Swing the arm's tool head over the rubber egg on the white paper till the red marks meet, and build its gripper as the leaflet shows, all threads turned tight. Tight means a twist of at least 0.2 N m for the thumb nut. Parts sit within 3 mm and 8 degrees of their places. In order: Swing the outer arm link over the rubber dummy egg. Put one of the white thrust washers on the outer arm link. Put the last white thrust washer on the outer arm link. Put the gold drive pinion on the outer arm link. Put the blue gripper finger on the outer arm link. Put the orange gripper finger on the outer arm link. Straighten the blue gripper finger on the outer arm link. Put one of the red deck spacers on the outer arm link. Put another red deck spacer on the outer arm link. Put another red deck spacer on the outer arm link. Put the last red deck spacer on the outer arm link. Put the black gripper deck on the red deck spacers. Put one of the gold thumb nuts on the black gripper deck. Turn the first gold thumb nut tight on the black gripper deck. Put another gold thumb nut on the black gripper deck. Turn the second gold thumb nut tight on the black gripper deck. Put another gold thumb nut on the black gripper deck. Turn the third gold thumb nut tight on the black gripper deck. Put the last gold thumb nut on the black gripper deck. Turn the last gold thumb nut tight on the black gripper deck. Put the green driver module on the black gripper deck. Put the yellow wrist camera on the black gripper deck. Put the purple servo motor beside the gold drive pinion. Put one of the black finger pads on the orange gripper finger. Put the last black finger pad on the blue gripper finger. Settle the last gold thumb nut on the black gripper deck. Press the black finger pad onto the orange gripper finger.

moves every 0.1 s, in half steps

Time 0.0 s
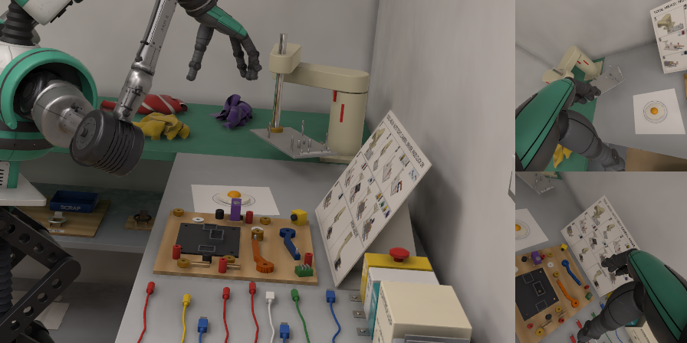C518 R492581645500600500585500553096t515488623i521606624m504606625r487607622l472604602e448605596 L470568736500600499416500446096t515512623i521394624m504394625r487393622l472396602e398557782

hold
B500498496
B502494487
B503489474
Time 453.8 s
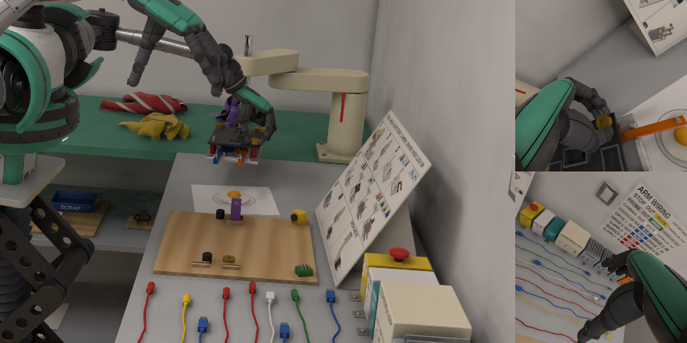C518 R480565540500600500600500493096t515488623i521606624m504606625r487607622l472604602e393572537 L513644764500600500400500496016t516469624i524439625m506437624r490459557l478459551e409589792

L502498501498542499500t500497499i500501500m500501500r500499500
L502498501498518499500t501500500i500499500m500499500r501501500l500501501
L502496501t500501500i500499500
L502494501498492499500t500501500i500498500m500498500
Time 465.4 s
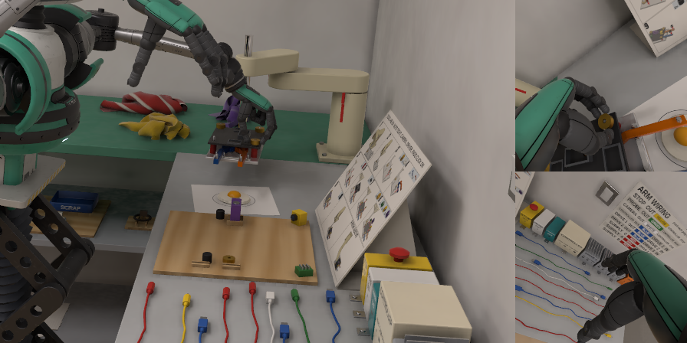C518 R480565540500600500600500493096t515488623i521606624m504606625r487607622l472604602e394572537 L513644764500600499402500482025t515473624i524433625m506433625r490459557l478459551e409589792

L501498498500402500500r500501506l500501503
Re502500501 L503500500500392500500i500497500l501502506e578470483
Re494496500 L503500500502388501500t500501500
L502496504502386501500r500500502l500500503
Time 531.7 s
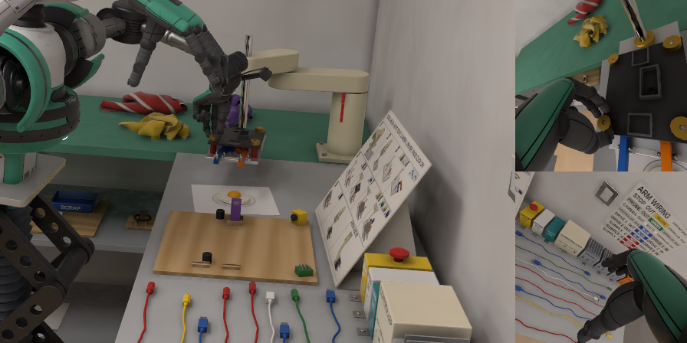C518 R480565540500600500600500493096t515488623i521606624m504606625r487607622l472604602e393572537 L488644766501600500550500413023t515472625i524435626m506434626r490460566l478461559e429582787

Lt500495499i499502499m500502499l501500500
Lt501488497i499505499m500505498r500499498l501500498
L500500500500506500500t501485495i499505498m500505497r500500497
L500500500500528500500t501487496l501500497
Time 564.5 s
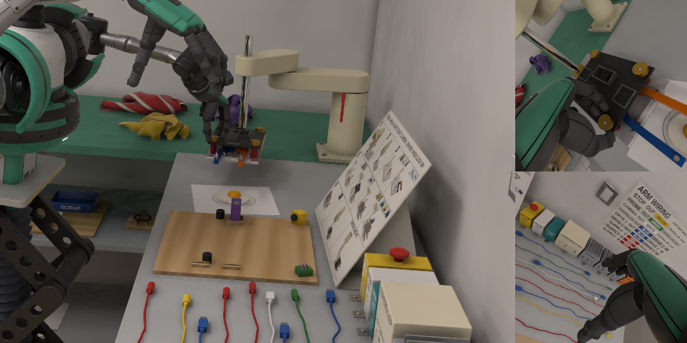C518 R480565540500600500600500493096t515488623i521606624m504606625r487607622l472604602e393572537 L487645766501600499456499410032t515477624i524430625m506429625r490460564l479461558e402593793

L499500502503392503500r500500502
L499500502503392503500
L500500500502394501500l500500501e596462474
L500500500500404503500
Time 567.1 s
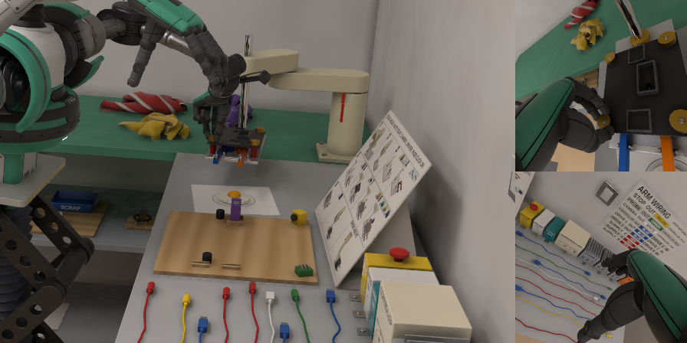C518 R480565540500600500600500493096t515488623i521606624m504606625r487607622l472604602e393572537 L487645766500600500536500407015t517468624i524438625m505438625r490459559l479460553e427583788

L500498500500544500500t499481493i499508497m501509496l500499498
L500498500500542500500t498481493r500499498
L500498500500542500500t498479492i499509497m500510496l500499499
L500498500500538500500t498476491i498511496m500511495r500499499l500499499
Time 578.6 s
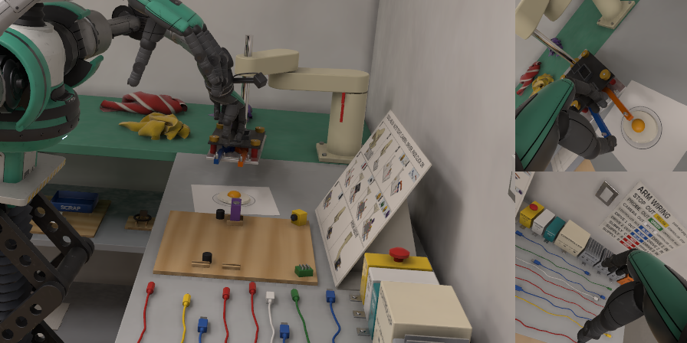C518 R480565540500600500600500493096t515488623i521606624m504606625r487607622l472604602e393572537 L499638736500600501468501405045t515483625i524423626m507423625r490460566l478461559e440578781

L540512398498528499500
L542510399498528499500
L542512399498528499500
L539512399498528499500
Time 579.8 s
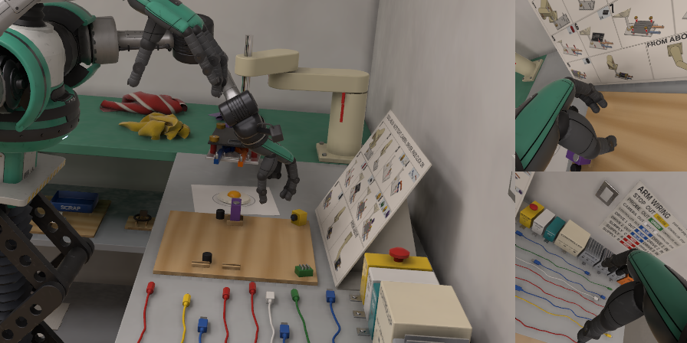C518 R480565540500600500600500493096t515488623i521606624m504606625r487607622l472604602e393572537 L525650671499600501421500439045t515483625i524423626m507423625r490460566l478461559e472580734

L541526403498526499500
L541526403498526499500
L542526402498524499500
L541526403498524496500
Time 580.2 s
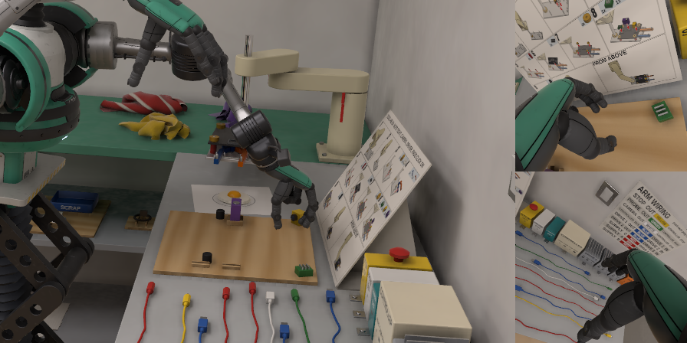C518 R480565540500600500600500493096t515488623i521606624m504606625r487607622l472604602e393572537 L534655650499600500411499454045t515483625i524423626m507423625r490460566l478461559e474586715

L540526408498524496500
L536526421500522497500e480552422
L526530446500516497500e480558446
L514532475e485546469
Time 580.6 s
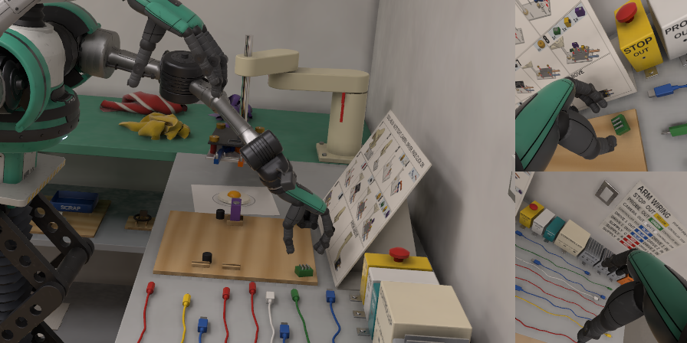C518 R480565540500600500600500493096t515488623i521606624m504606625r487607622l472604602e393572537 L540662635499600501405499467045t515483625i524423626m507423625r490460566l478461559e470595698

L508520494
hold
L502500504498500499500
hold
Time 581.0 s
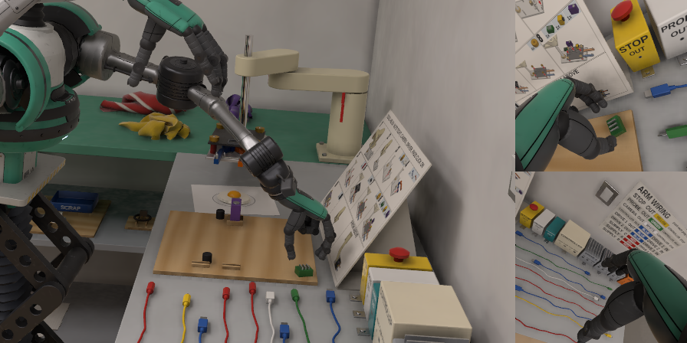C518 R480565540500600500600500493096t515488623i521606624m504606625r487607622l472604602e393572537 L540664635500600500405500467045t515483625i524423626m507423625r490460566l478461559e469598696

hold
L500514500
L497530500e494528498
L497536500e493532496
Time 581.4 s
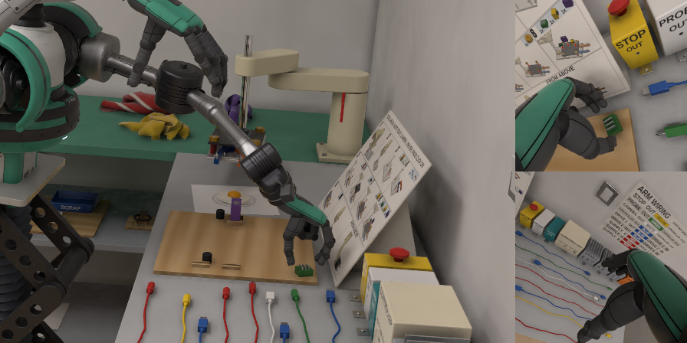C518 R480565540500600500600500493096t515488623i521606624m504606625r487607622l472604602e393572537 L540668634500600500406500467045t515483625i524423626m507423625r490460566l478461559e469601696

L499532502e494522495
L500518500e495510496
Le497504497
hold
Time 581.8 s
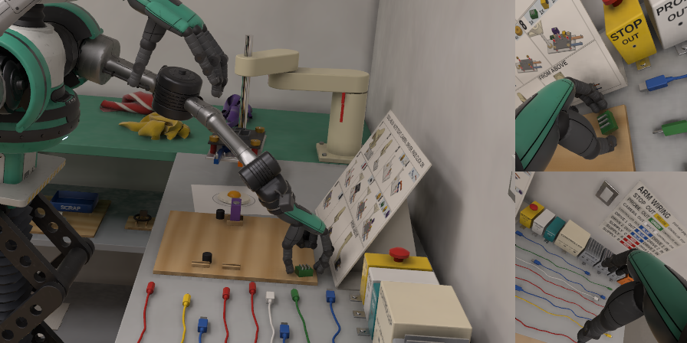C518 R480565540500600500600500493096t515488623i521606624m504606625r487607622l472604602e393572537 L540671634500600500406500467045t515483625i524423626m507423625r490460566l478461559e468604695

Lt500495500i500503500m500503500
Lt500493500i500505500m500505500
Li500506500m500505500
Lt500495500i500506500m500505500
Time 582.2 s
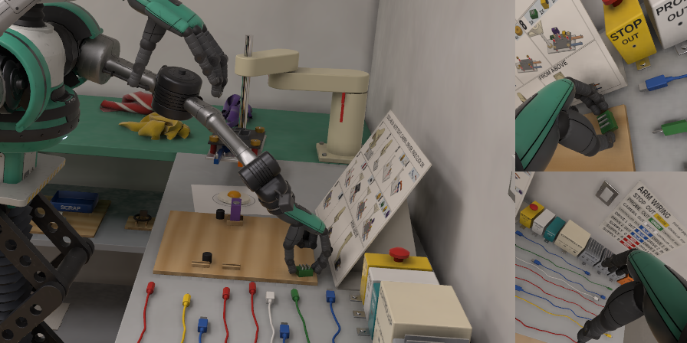C518 R480565540500600500600500493096t515488623i521606624m504606625r487607622l472604602e393572537 L540671634500600500406500467033t515476625i524428626m507428625r490460566l478461559e468604695

Lt500496500i500506500m500505500
Lt500496500i500506500m500505500
Lt500496500i500506500m500505500
Lt500498499i500502499m500501499
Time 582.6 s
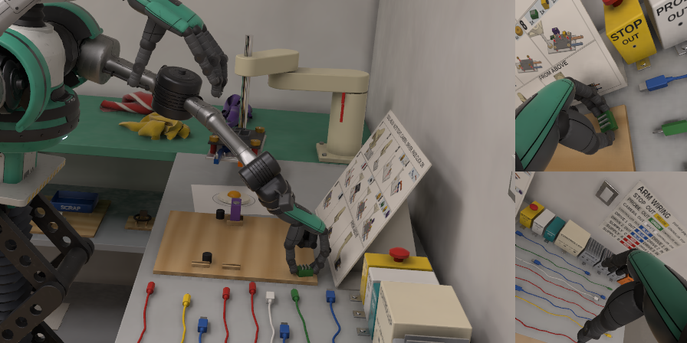C518 R480565540500600500600500493096t515488623i521606624m504606625r487607622l472604602e393572537 L540671634500600500406500467027t515475625i524433626m507433626r490460566l478461559e468604695

Lt501491498i499504499m499503499r500500499l500500499
Lt501483495i499507497m499506497r500500497l501500497
Lt502480494i499509497m499508497
Lr500500497
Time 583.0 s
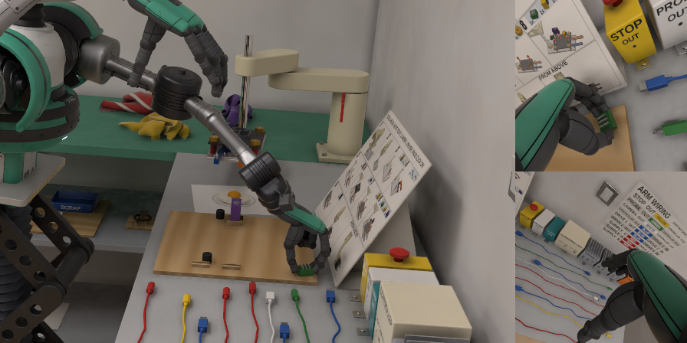C518 R480565540500600500600500493096t515488623i521606624m504606625r487607622l472604602e393572537 L540671634500600500406500467025t515473624i524433625m506433625r490460563l479461557e468604695

Li499510498m500509497r500500497l501499498
Ll501499498
Lr500500497l500500498
L499496502r500499497l500500498
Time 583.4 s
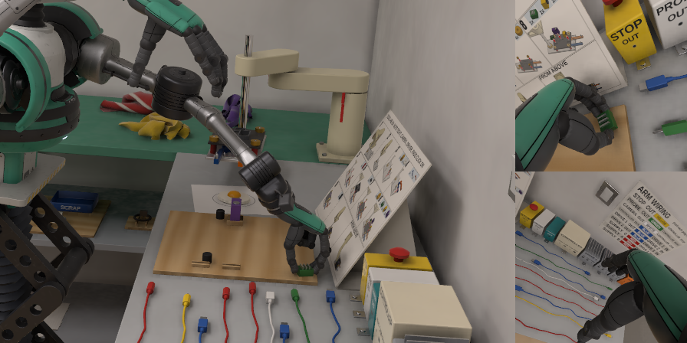C518 R480565540500600500600500493096t515488623i521606624m504606625r487607622l472604602e393572537 L540671634500600500406500467025t515473624i524433626m506433625r490460560l479460554e468604695

L499478507
L497460519500498500500i498510497r500499497l500499498
L489456546500490500500
L483462575500484500500
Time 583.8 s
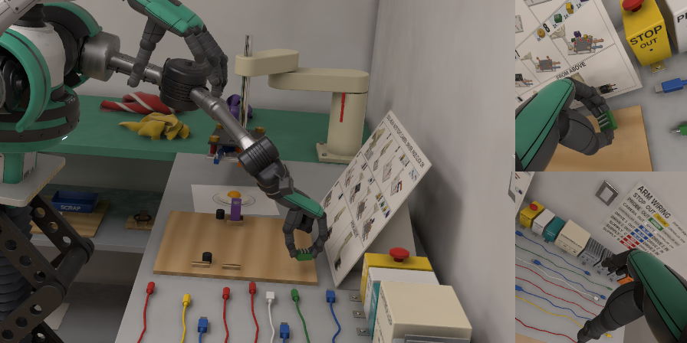C518 R480565540500600500600500493096t515488623i521606624m504606625r487607622l472604602e393572537 L539664641501600500407501463025t515473624i524433625m506433625r490459557l478459552e471600702

L479464595500480500500t502482495r500499499l500499499
L477462604499478502500
L477460607500476503500
L478460605502476501500
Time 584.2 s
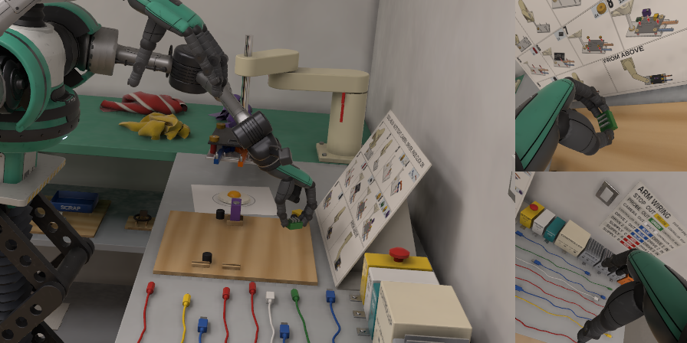C518 R480565540500600500600500493096t515488623i521606624m504606625r487607622l472604602e393572537 L534656663501600499414501449025t515473624i524433625m506433625r490458556l478458551e474596724

L477462604502478501500
L475464605500478503500
L477464607500476503500
L477464607502476501500
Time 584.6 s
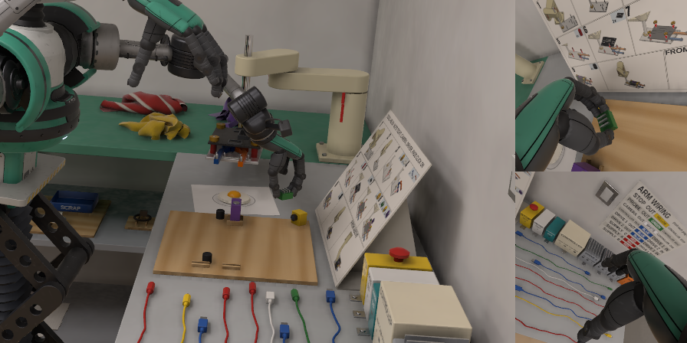C518 R480565540500600500600500493096t515488623i521606624m504606625r487607622l472604602e393572537 L529648685501600499424501435025t515473624i524433625m506433625r490458556l478458551e470592742

L476468608502476501500e469492579
L476470608502476501500
L477474610500476503500
L478474608502476501500
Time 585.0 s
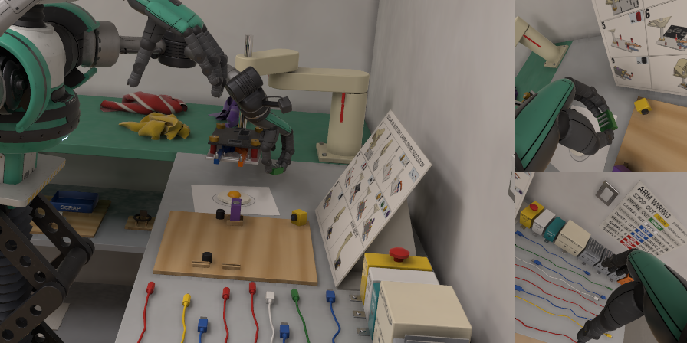C518 R480565540500600500600500493096t515488623i521606624m504606625r487607622l472604602e393572537 L524642707501600499436500423025t515473624i524433625m506433625r490458556l478458551e463590759

L477478610502478501500
L474480610502478501500
L474484610500478500500
L476486608500478500500
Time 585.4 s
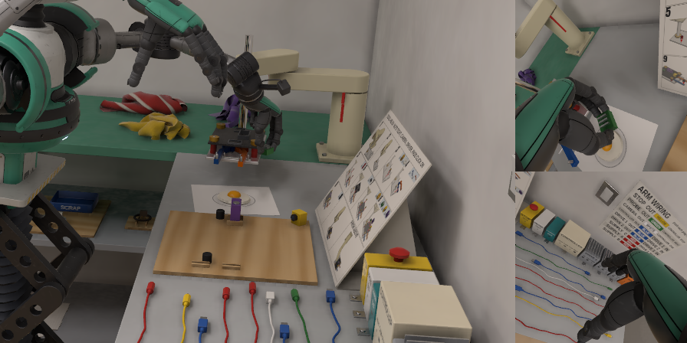C518 R480565540500600500600500493096t515488623i521606624m504606625r487607622l472604602e393572537 L518638731502600500449501414025t515473624i524433625m506433625r490458556l478458551e451588773

L477490610502478501500
L476492611502478501500
L476494611500478500500
L474498610500478500500
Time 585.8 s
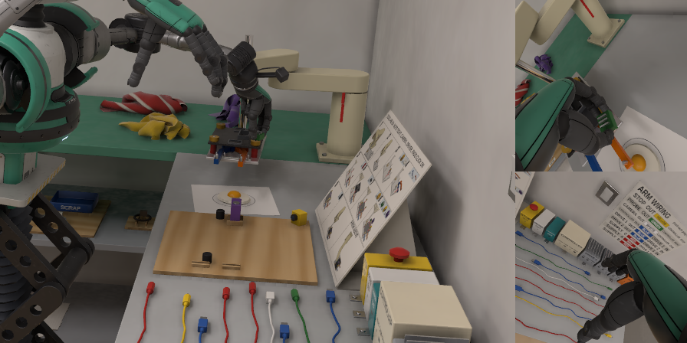C518 R480565540500600500600500493096t515488623i521606624m504606625r487607622l472604602e393572537 L513637754501600500463500407025t515473624i524433625m506433625r490458556l478458551e438588783

L476500608500478500500
L477500610502478501500
L476500611502478501500
L476500611500478500500
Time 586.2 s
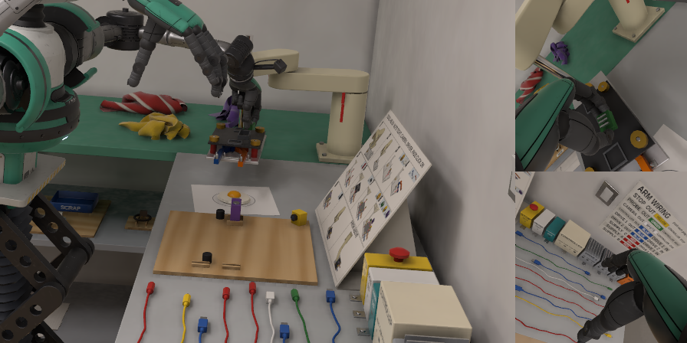C518 R480565540500600500600500493096t515488623i521606624m504606625r487607622l472604602e393572537 L508637777501600500479500402025t515473624i524433625m506433625r490458556l478458551e426588788

L475500605500478500500
L479504595500480500500
L485514566501486498500
L492522538
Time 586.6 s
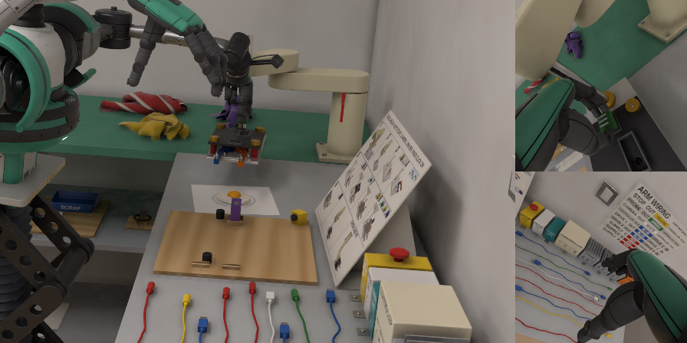C518 R480564540500600500600500493096t515488623i521606624m504606625r487607622l472604602e393572537 L504639795501600500491500400025t515473624i524433625m506433625r490458556l478458551e418588791

L496518517503498500500
hold
hold
hold
hold
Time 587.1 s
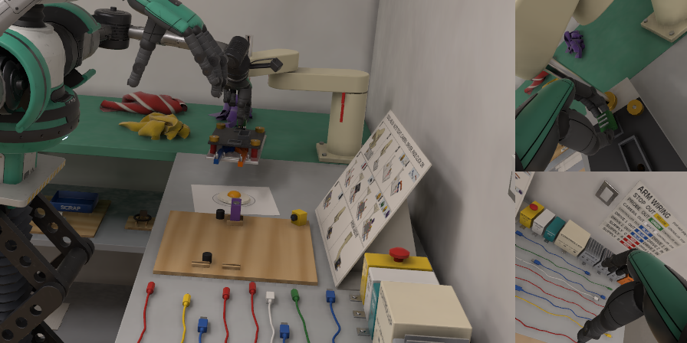C518 R480565540500600500600500493096t515488623i521606624m504606625r487607622l472604602e393572537 L503641796501600501492501400025t515473624i524433625m506433625r490458556l478458551e417588791

L500504497504500495500
L498506496508500488500
L495508496509500487500
L495508496510498488500
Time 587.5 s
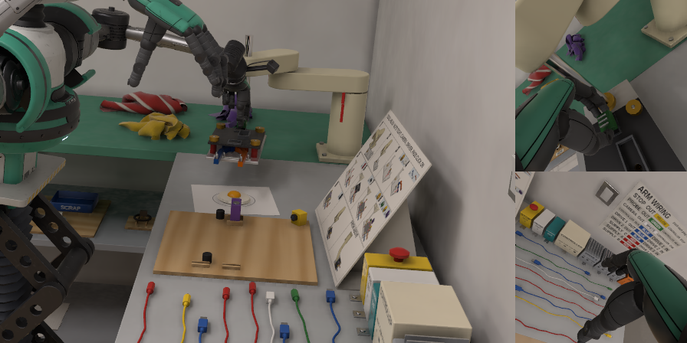C518 R480565540500600500600500493096t515488623i521606624m504606625r487607622l472604602e393572537 L503642796508600505492506401025t515473624i524433625m506433625r490458556l478458551e415588791

L498506496507500492500
L501504498
L500504500
L500504500
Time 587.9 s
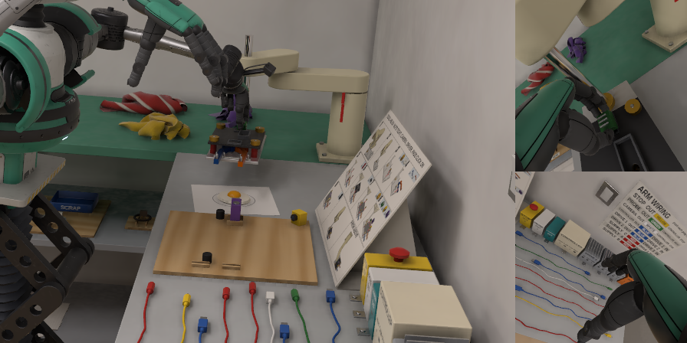C518 R480565540500600500600500493096t515488623i521606624m504606625r487607622l472604602e393572537 L503643795511599508492509401025t515473624i524433625m506433625r490458556l478458551e415588791

L500504500
L500504500
L500504500
L500506500
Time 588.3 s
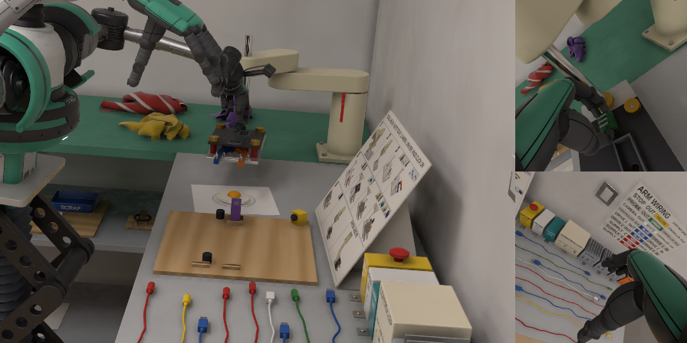C518 R480565540500600500600500493096t515488623i521606624m504606625r487607622l472604602e393572537 L503644795511599508492509401025t515473624i524433625m506433625r490458556l478458551e415588791

L500500500t501482494m500508497r500499499
hold
hold
hold
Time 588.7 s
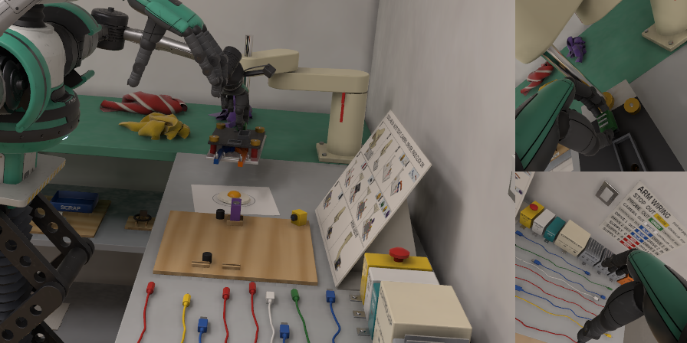C518 R480565540500600500600500493096t515488623i521606624m504606625r487607622l472604602e393572537 L503644795511599508492509401025t515473624i524434625m507433625r490457556l478458551e415588791

hold
hold
L496500499
L493500496501498498500
L491500495
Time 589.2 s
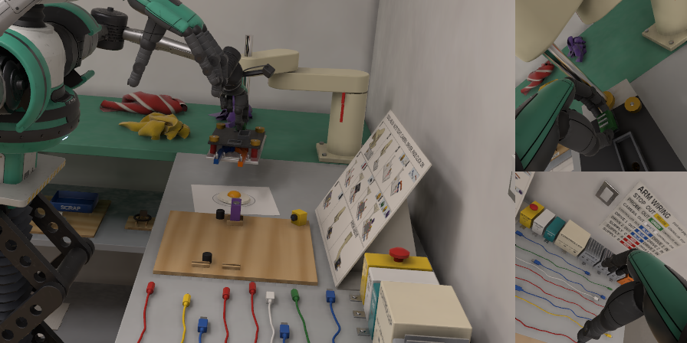C518 R480565540500600500600500493096t515488623i521606624m504606625r487607622l472604602e393572537 L503644795511599509493509401025t515473624i524433625m507433625r490457556l478458551e414588792

L492500493500500500500
L495500496496500507500
L501500498492500512500
L503500500491500513500t500484496i499512497
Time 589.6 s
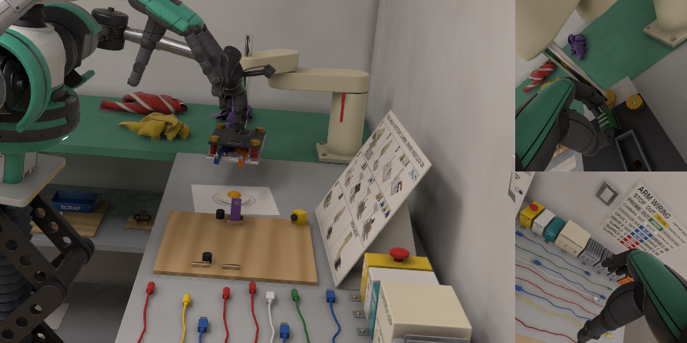C518 R480565541500600500600500493096t515488623i521606624m504606625r487607622l472604602e393572537 L502644795507600507493507401025t515472623i524432625m507432625r490457556l478458551e415588791

L503500500491500513500
L503502500
L501502498497500503500
hold
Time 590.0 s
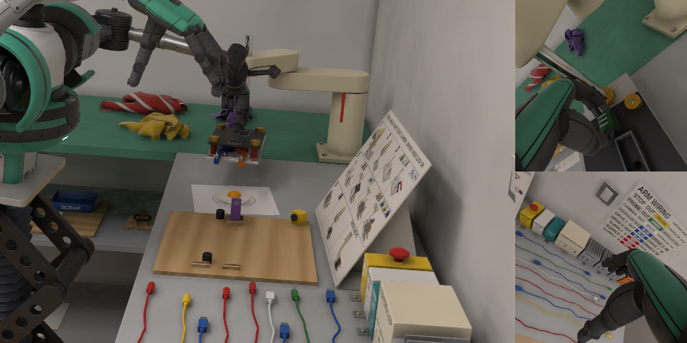C518 R480565540500600500600500493096t515488623i521606624m504606625r487607622l472604602e393572537 L502644795502600503493503400025t515473624i524433625m507433625r490457556l478458551e417588791

hold
L500504497
L500508497
L500510497
L500514497
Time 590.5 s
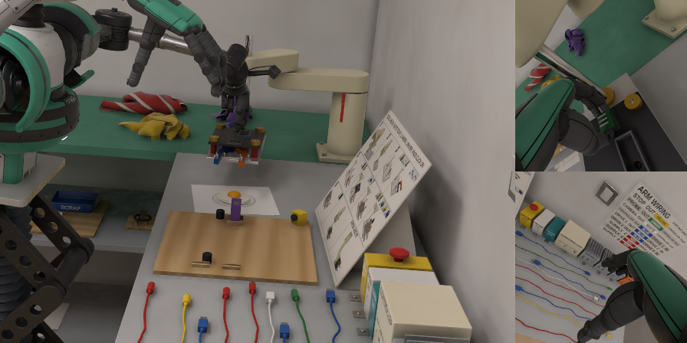C518 R480565540500600500600500493096t515488623i521606624m504606625r487607622l472604602e393572537 L502644795502600503493503400025t515473624i524433625m507433625r490457556l478458551e417588791

L500516497
L498520499
L500500500
Lt501482495i498510498
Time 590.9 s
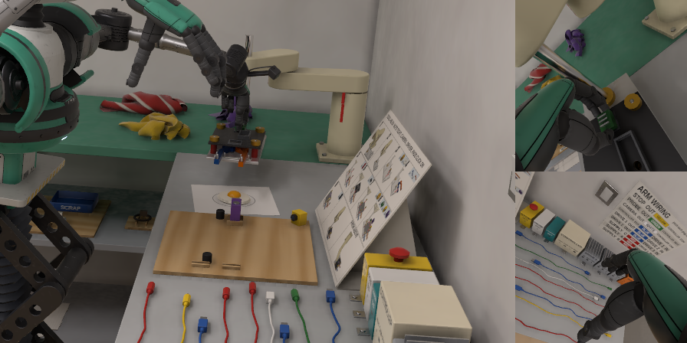C518 R480565540500600500600500493096t515488623i521606624m504606625r487607622l472604602e393572537 L502644795502600503493503400025t515473624i525433626m507433624r490457556l478458551e418588791

hold
hold
hold
hold
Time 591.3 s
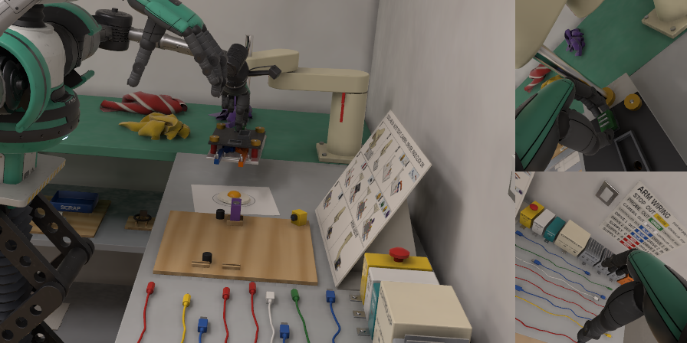C518 R480565540500600500600500493096t515488623i521606624m504606625r487607622l472604602e393572537 L503644795501600503493503400025t515473624i524433626m507433624r490457556l478458551e418588791

L498502499t501490498i499506499m500505499
Lt500499500i500501500m500501500
Lt500501500i500499500m500499500
Lt500502500i500498500m500498500
Lt500502500i500498500m500498500
Lt500503500i500498500m500498500
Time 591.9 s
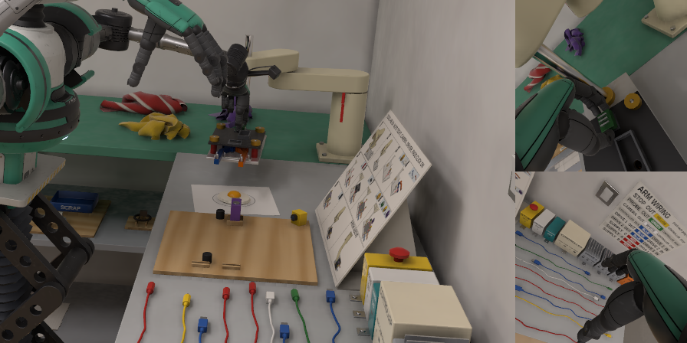C518 R480565540500600500600500493096t515488623i521606624m504606625r487607622l472604602e393572537 L502645795501600502493502400029t516474624i524430626m507430625r490457556l478458551e417588791

Lt500506500i500494499m500495500r500501502l500501502
Lt500507500i499495499r500502506l500501503
Lt500507500i499497499m500498500r500501505l501503504
Lt500507501i500501500r500501503l501501505
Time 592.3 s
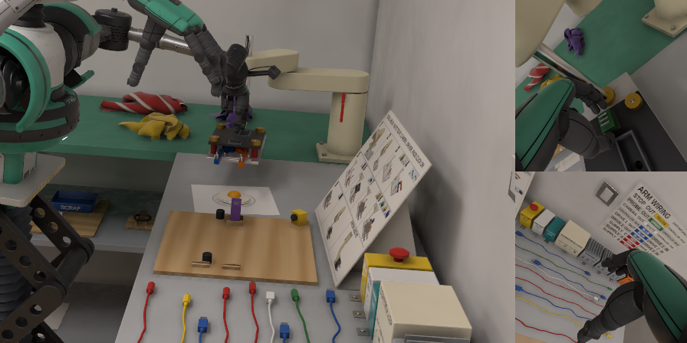C518 R480564540500600500600500493096t515488623i521606624m504606625r487607622l472604602e393572537 L502645795501600502493502400038t515479624i523425625m507426625r490459561l478461555e417588791

L501490498t500510500i500497500m500497500r500500502
L501470498t501510500i500497500r500500502l500500503
L503454497500502500500i500497500r500500502
L503450490t501501500r500500502l500500502
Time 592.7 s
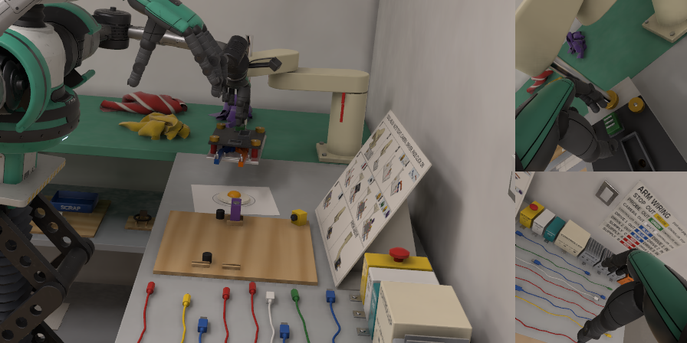C518 R480565540500600500600500493096t515488623i521606624m504606625r487607622l472604602e393572537 L503638794501600502492502400051t515489624i524423625m507423625r490459563l478461558e417588791

L511462472500506500500t500496500r500500502
L521486447500514500500r500500502
L530504425499520502500t500496500
L536510409499522502500r500501501
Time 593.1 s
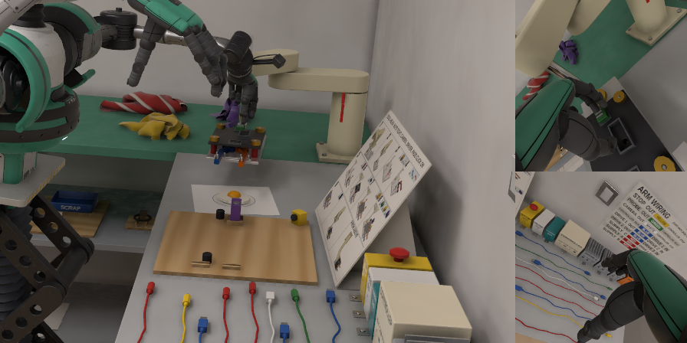C518 R480565540500600500600500493096t515488623i521606624m504606625r487607622l472604602e393572537 L507636782501600502481502402046t515484624i524423625m507423625r490459565l478461560e422588790

L539512402499524502500r500501501
L539512399500526500500
L538514401500526500500
L538516401500526500500e556502472
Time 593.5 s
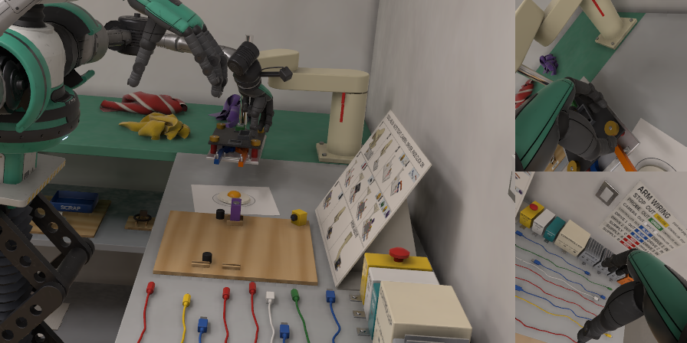C518 R480565540500600500600500493096t515488623i521606624m504606625r487607622l472604602e393572537 L516639761501600502463502407046t515484624i524423625m507423625r490460566l478461560e433590785

L538520401499524502500
L538522403497524500500
L538526403497524500500
L538528403498524499500
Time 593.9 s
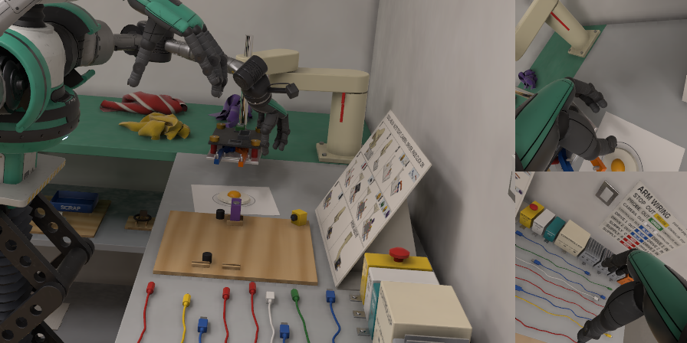C518 R480565540500600500600500493096t515488623i521606624m504606625r487607622l472604602e393572537 L524644740500600501447501415046t515483624i524423625m507423625r490460566l478461560e446591777

L538530403498522499500
L537532405498522499500
L534534405500522500500
L535534407500524500500
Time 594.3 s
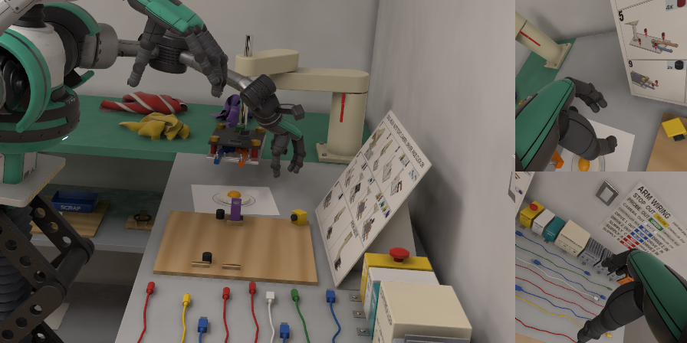C518 R480565540500600500600500493096t515488623i521606624m504606625r487607622l472604602e393572537 L532651720500600501434501425046t515483624i524423625m507423625r490460566l478461560e457595766

L536534409497522500500
L533536415497520500500
L526536430498518499500
L516536456
